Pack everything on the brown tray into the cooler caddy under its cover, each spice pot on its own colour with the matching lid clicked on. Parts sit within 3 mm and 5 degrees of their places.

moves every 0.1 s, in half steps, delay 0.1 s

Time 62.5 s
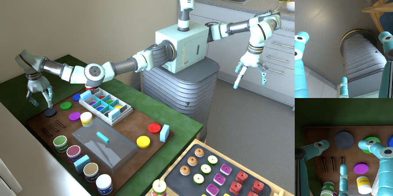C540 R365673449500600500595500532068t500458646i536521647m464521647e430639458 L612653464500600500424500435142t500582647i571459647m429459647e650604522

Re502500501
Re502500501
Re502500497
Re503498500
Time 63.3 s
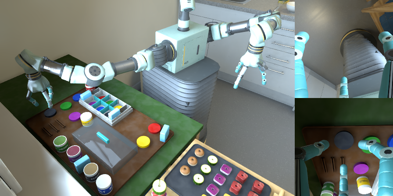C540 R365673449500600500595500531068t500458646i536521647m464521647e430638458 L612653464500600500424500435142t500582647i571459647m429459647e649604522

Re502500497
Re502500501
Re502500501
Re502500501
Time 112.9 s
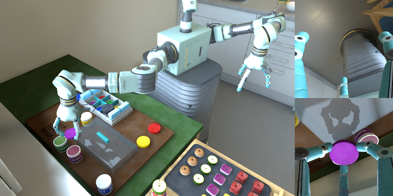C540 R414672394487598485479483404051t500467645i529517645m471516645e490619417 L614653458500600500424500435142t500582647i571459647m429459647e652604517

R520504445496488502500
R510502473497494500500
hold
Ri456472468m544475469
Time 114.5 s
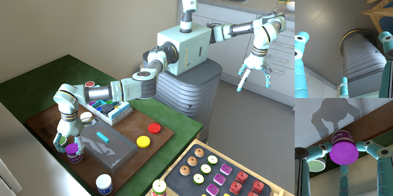C540 R417677381488598482486480403051t500467645i530517645m472517645e490623416 L614653458500600500424500435142t500582647i571459647m429459647e652604517

R495506496518500486500
R495506496520500483500
R495506496522500484500
R496506499522500484500
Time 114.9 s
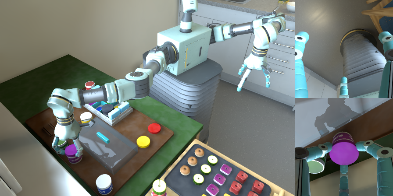C540 R417678380495599491485490402051t500467645i530517645m472517645e482624418 L614653458500600500424500435142t500582647i571459647m429459647e652604517

R497512500516500489500
R499520504
R500526503
R500532503
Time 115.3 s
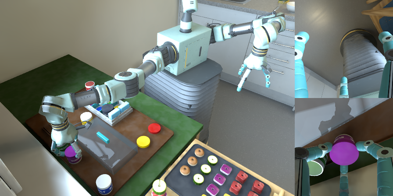C540 R416680380501600500485501401051t500467645i530517645m472517645e472626421 L614653458500600500424500435142t500582647i571459647m429459647e652604517

R499532502500500497500i455474468m543474469
R499528502
R499514502
R497496500
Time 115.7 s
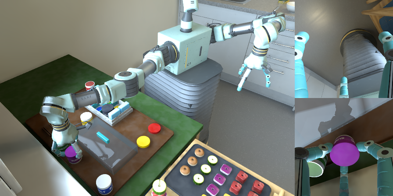C540 R416681380501600500485500401051t500468644i530518645m471517644e471628421 L614653459500600500424500436142t500582647i571459647m429459647e651604516

R499480502
R499466502
R500464503
hold
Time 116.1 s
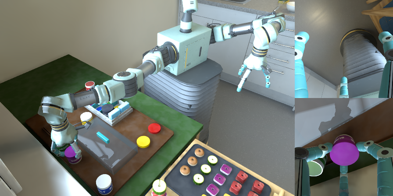C540 R416680380502600501485501401051t500467644i530518645m471516645e471626421 L614653458500600501424500435142t500582647i571459647m429459647e651604516

hold
hold
hold
hold
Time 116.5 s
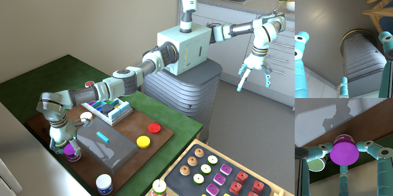C540 R416676380502600501485501401051t500467644i530518645m471516645e471625422 L614653458500600500424500435142t500582647i571459647m429459647e652604517

R502452504t500532486i460476475m539478475
R501414508500500500500t500526490i466479482m533481482
R501406533t500520493i472483488m527485488
R501428563t500517495i477487491m522488491
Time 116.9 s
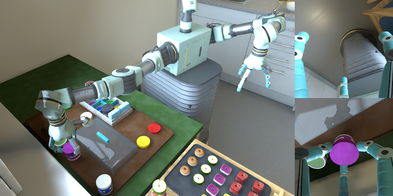C540 R416672380502600501485501401051t500467645i530517645m471516645e469622423 L614653458500600500424500435142t500582647i571459647m429459647e652604517

R502454588t500515496i479489492m519489493
R504474612t500513496i481490493m517490494e572452486
R506486634t500513497i483491494m515491495
R507494649t500512497i484491495m515492495
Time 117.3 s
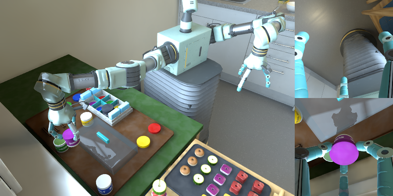C540 R416662390502600500485500401053t500466646i530517646m471516646e476614422 L614653458500600500424500435142t500582647i571459647m429459647e652604517

R507496656t500511497i485492495m514492495
R505498658i486492496
R504498657t500511497m513493496
R504496657
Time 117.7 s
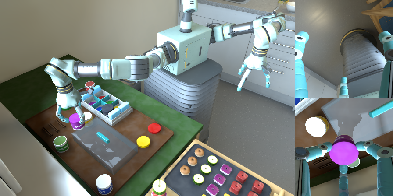C540 R416662413502600500485500401053t500465646i530517646m470516646e484607422 L614653458500600500424500435142t500582647i571459647m429459647e652604517

R504496657
R505496655i487493496m512493496e488462523
R505498655e480464527
R505498652e470466530
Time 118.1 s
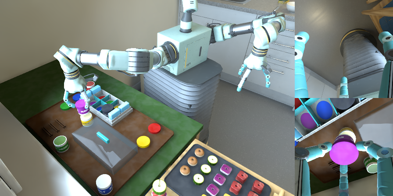C540 R417662436502600500485500401053t500465646i531517646m470517646e484601425 L614653458500600500424500435142t500582647i571459647m429459647e652604517

R503500644t500510497e465472531
R503506621e465480527
R503510594
R503508560
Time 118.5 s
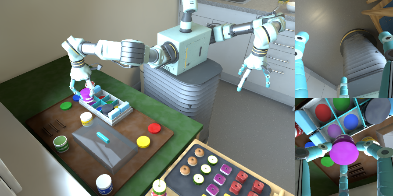C540 R417662458502600500485500401054t500465646i531518646m470517646e479596430 L614653458500600500424500435142t500582647i571459647m429459647e652604517

R502504531
hold
hold
hold
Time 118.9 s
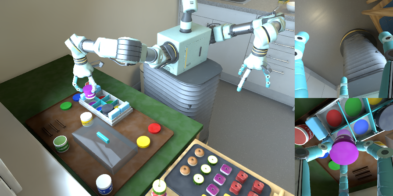C540 R417664465502600501485501401054t500465646i531518646m470517646e476595432 L614653458500600500424500435142t500582647i571459647m429459647e652604517

R500504503503500502500
R500514503504500505500
R502532501
R502548501
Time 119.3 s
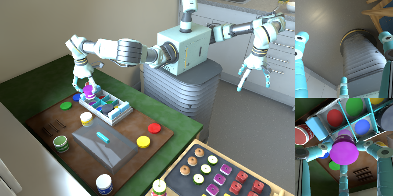C540 R417665465501600502485502401054t500465646i531518646m470517646e476596431 L614653458500600500424500435142t500582647i571459647m429459647e652604517

R500558503
R500560503
R500550503
R500538503
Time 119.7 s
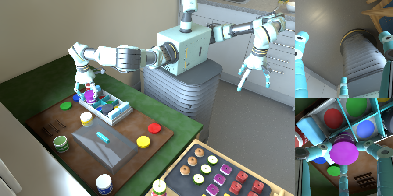C540 R417674465500600502485502401054t500465646i531518646m470517646e475601429 L614653458500600500424500435142t500582647i571459647m429459647e652604517

R500522503
R500510503
hold
hold
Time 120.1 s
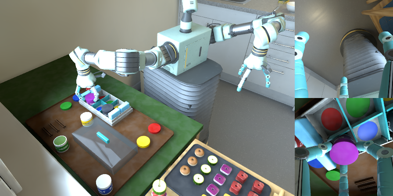C540 R417678465500600502485502401054t500465646i531518646m470517646e474604428 L614653458500600500424500435142t500582647i571459647m429459647e652604517

hold
R499500502498500499500
R500502500i488492496m511492496
hold
R502502501498500499500t500508498i491494498m509494498
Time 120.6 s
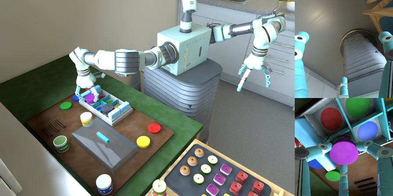C540 R417679465501600502485502401054t500465646i531517646m470516646e474604428 L614653458500600500424500435142t500582647i571459647m429459647e652604517

Rt500503499i497498499m503498499
Rt500499500i501501500m500501500
R500498503t500498500i502501500m498502500
Rt500499500i501501500m500501500
R503492502t500499500i501501500m499501500
R502490504t500497500i502502500m498502500
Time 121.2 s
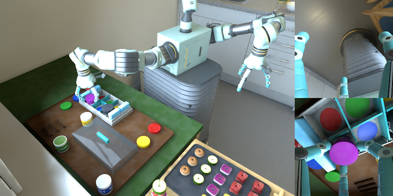C540 R417679465501600502485502401058t500463646i532518646m468517646e474604428 L614653458500600500424500435142t500582647i571459647m429459647e652604517

hold
R500492503t500499500i502501500
Rt500499500m498501500
hold
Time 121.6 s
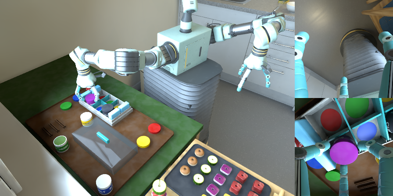C540 R418678465501600502485502401063t500460646i534520646m466519646e474604428 L614653458500600500424500435142t500582647i571459647m429459647e652604517

hold
Rm499501500
R500494503
R500480503
R497464508
R477458531
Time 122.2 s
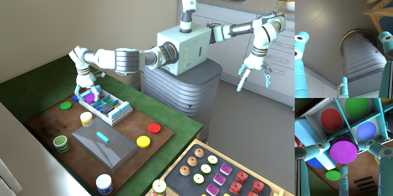C540 R418677465501600502485502401065t500460646i535520646m465520646e474603428 L614653458500600500424500435142t500582647i571459647m429459647e652604517

R456460560
R434472586500502500500
R421484603497502500500t500502500i498499500m502499500e401502561
R418494608497504500500t500503500i496498500m504498500e396510567
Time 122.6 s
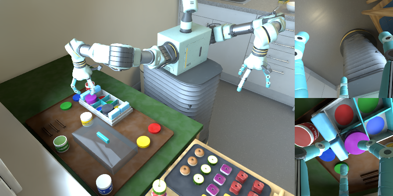C540 R411671473501600501485501401065t500460646i535520646m465520646e468601432 L614653458500600500424500435142t500582647i571459647m429459647e652604517

R422500606i498499500m502499500e397530563
R434508590t500509500i492495500m508495500e411550546
R449514569500502503500t500511500i490494500m510494500e430562528
R468512543t500511500i490494500e455552514
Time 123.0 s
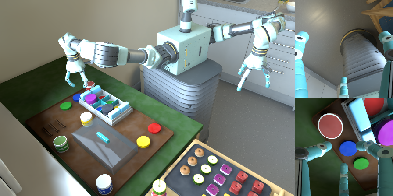C540 R399672488501600500483500401053t500466646i530517646m470517646e452604442 L614653458500600500424500435142t500582647i571459647m429459647e652604517

Rt500511500i490494500m510495500e480530503
Rt500511500i490495500m510495500
Rt500501500i498499500m502499500
Rt500505498i493496497m507496497
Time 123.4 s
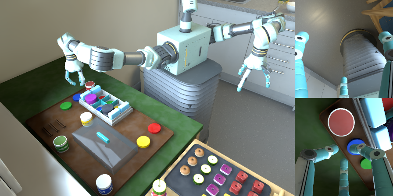C540 R396673492500600500483500402026t500480646i518510647m481511646e446610444 L614653458500600500424500435142t500582647i571459647m429459647e652604516

Rt500501500i499500500m501499500
Rt500505499i495497498m505497498
Rt500507498i492495497m508495497
Rt500501501i500499501m501499501
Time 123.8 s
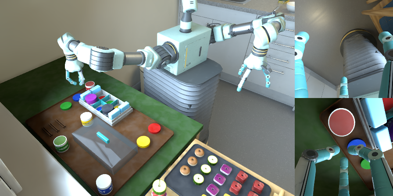C540 R396673492500600500482500402019t500482645i514509645m485509645e446610444 L614653458500600500424500435142t500582647i571459647m429459647e652604517

Rt500500501i500500501m500500501
Rt500503499i496498498m504498498
Rt500500501i500500501m500500501
Rt500498501i503502502m498501502
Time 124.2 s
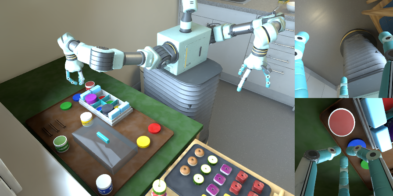C540 R396673492500600500482500402011t500486645i511506644m489507644e446610444 L614653458500600500424500435142t500582647i571459647m429459647e652604516

Rt500497502
Ri503502501
hold
hold
R499522504e493528492
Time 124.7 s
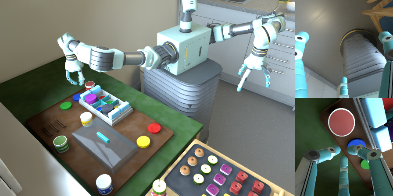C540 R396673492500600500482500402018t500483647i515509646m486508647e446610444 L614653458500600500424500435142t500582647i571459647m429459647e652604517

R499546504e488550489
R501570506e485564487
R499580504e487554491
R501570506
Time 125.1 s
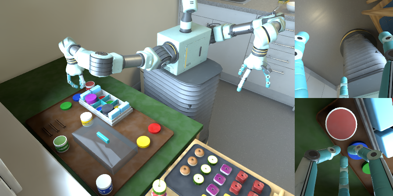C540 R396680492500600500483500402018t500483647i515509646m486508647e445616443 L614653458500600500424500435142t500582647i571459647m429459647e652604517

R500554503
R498532493
R497516480
R494504471
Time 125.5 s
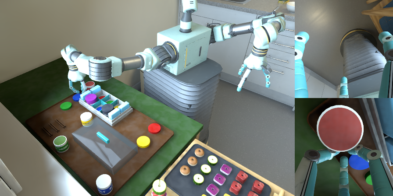C540 R396689492500600500482500402018t500483647i515509646m486508647e444621442 L614653458500600500424500435142t500582647i571459647m429459647e652604517

R494500468
R495498474
hold
hold
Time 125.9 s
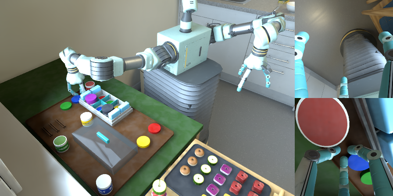C540 R395689487500600500482500402018t500483647i515509646m486508647e446620441 L614653458500600500424500435142t500582647i571459647m429459647e652604517

hold
hold
R500474503
R500448503
R500414503
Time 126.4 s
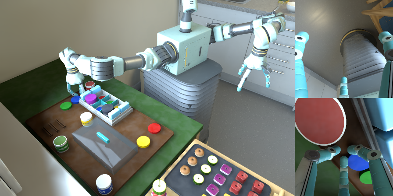C540 R395689486500600500482500402018t500483647i515509646m486508647e446619440 L614653458500600500424500435142t500582647i571459647m429459647e652604517

R500396500500504500500
R495406479500528500500
R491432458500554500500
R487468443500576500500
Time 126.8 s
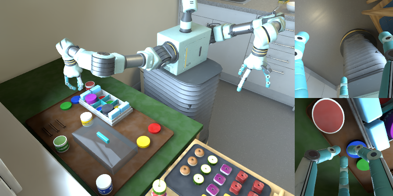C540 R395676485500600500480500402018t500483647i515509646m486508647e448614441 L614653458500600500424500435142t500582647i571459647m429459647e652604517

R488496442498582499500
R491506458498564499500
hold
hold
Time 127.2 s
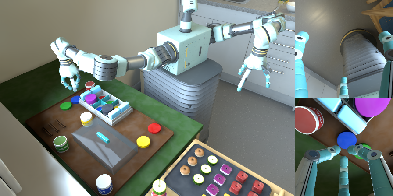C540 R393673477500600500444500417018t500483647i515509646m486508647e450618437 L614653458500600500424500435142t500582647i571459647m429459647e652604516

hold
R500498500
R500498500500502500500
hold
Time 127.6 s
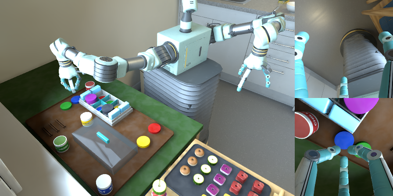C540 R393673476500600500438500422018t500483647i515509646m486508647e450618437 L614653458500600500424500435142t500582647i571459647m429459647e652604517

hold
hold
Rt500496500i503502500m496502500
Rt500488500i511506500m489506500
Rt500480500i518510500m482510500
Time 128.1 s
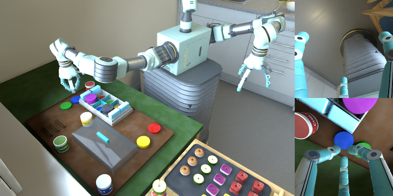C540 R393673475500600500437500422019t500483647i515509646m485509647e450619437 L614653458500600500424500435142t500582647i571459647m429459647e652604517

Rt500479500i519511500m481511500
hold
hold
hold
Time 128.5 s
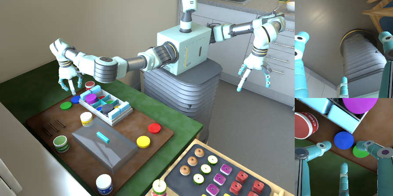C540 R393673475500600500437500422062t500460647i534519647m466519647e450619437 L614653458500600500424500435142t500582647i571459647m429459647e652604517

hold
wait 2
R499522504
R499548504
R499572504
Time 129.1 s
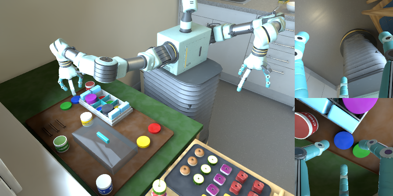C540 R393674475500600500438500422068t500458647i536521646m464521647e450619437 L614653458500600500424500435142t500582647i571459647m429459647e652604517

R500582503
R500574503
R502556504
R500534503
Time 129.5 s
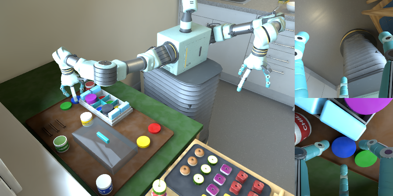C540 R393685475501600500438500422068t500458647i536521646m464521647e449623436 L614653458500600500424500435142t500582647i571459647m429459647e652604517

hold
hold
hold
hold
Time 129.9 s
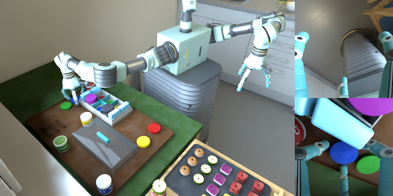C540 R393690476500600500437500422068t500458647i536521646m464521646e449624436 L614653458500600500424500435142t500582647i571459647m429459647e652604517

Rt500505500i497498500m504498500
Rt500511500i490494500m510495500
Rt500511497i487493497m513493497
Rt500525491i469482487m531482487
Rt500537481i456475471m544475471
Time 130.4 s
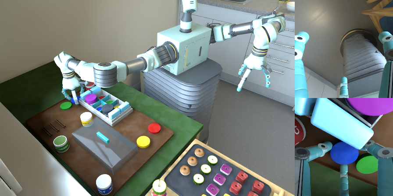C540 R393690475500600500437500422056t500465647i532518646m469518646e449624436 L614653458500600500424500435142t500582647i571459647m429459647e652604516

Rt500539479i454474467m546474467
hold
Rt500537480
Ri455473467
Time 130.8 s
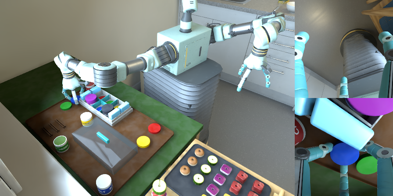C540 R393690475500600500437500422051t500468645i530518645m471517645e449624436 L614653458500600500424500435142t500582647i571459647m429459647e652604517

Rt500536481
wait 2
R500476503
R500452503
R500418503
R500398503e510464503
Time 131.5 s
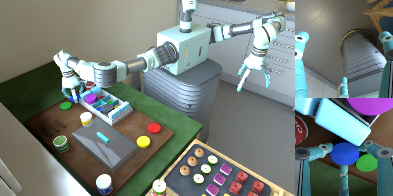C540 R393686476500600500437500422051t500468645i530518645m471517645e449624436 L614653458500600500424500435142t500582647i571459647m429459647e652604517

R500398503
R500412503
R500440503
R500466503
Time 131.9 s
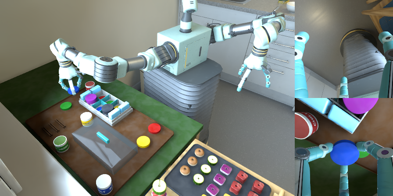C540 R393672476500600500437500422051t500468645i530518645m471517645e450619437 L614653458500600500424500435142t500582647i571459647m429459647e652604517

hold
hold
hold
hold
B504498500
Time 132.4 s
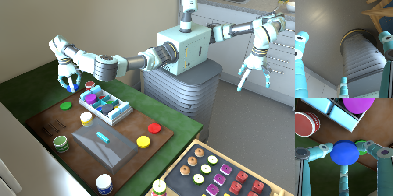C540 R393669475500600500437500422051t500468645i530518645m471517645e450617437 L614653458500600500424500435142t500582647i571459647m429459647e652604517

B514494500
B525490500
B529488500
B523491500
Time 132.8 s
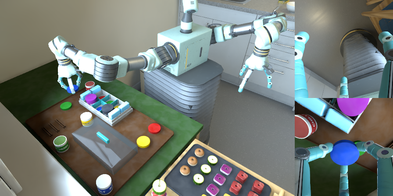C540 R394669471501600500437500422051t500468645i530518645m471517645e452617432 L615652454500600500424500435142t500582647i571459647m429459647e653604511

hold
hold
hold
hold
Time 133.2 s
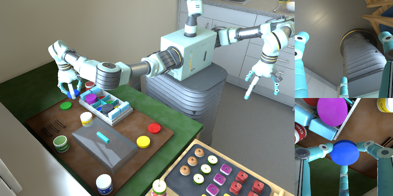C540 R397669463500600501437501422051t500468645i530518645m471517645e454617426 L618653446500600501424500435142t500582647i571459647m429459647e656604505

hold
hold
hold
hold
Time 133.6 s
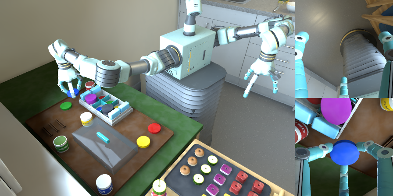C540 R397669464500600500437500422051t500468645i530518645m471517645e454617426 L618653447500600500424500435142t500582647i571459647m429459647e655604505

hold
hold
hold
R511498481500496500500
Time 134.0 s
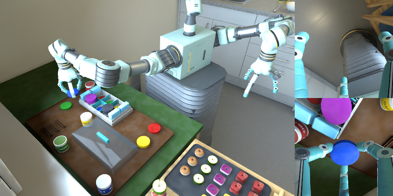C540 R397669465500600500437500422051t500468645i530518645m471517645e454617426 L618653447500600500424500435142t500582647i571459647m429459647e655604505

R523496455500494500500i455472466m545476467
R540496422500490500500
R553496395500488500500
R563496377500486500500
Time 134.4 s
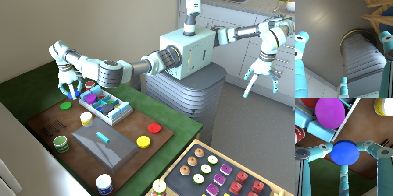C540 R399669459500600500439500420051t500468645i531517645m471518645e458615423 L618653447500600500424500435142t500582647i571459647m429459647e655604505

R567498368500484500500
R570498365496484502500
R571498363495482504500
R571498363491482506500t500536482i454474467m543474469
